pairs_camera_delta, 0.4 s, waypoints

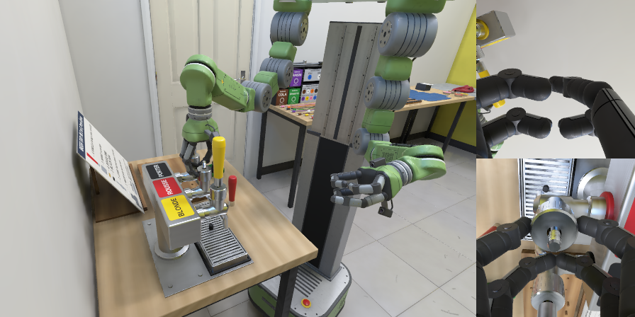R -103 27 750, -4 89 45, -83 22 -52, 38, tips 19 -28 146, 18 26 146, -18 7 141, -18 -7 141. L 204 82 554, -91 28 -29, 33 10 -94, 0, tips 0 0 146, 18 -11 108, -18 -11 108, -18 11 108. Base. Camera 605, 4 -89 -45

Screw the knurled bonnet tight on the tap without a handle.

R: position x=-8 y=+5 z=-10 rotation rx=+2.2 ry=-41.1 rz=-20.7 grip=+11 thumb thumb_x=+0 thumb_y=-6 thumb_z=+0 index index_x=+0 index_y=+6 index_z=+0 middle middle_x=+0 middle_y=+13 middle_z=+3 ring ring_x=+0 ring_y=-13 ring_z=+3 | L: position x=+0 y=+0 z=+0 thumb thumb_x=+0 thumb_y=-1 thumb_z=+0 index index_x=+0 index_y=-1 index_z=+1 middle middle_x=+0 middle_y=-1 middle_z=+0 ring ring_x=+0 ring_y=+0 ring_z=+1 | base forward=+0 left=+0 turn_left=+0.0
